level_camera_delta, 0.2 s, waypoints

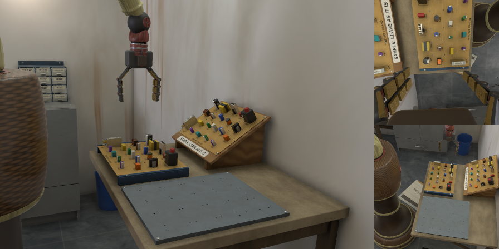R -173 214 1284, 0 100 -1, -91 0 -41, 118. Camera 412, 1 23 97, 100 -4 0

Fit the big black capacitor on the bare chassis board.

R499499499500500500514
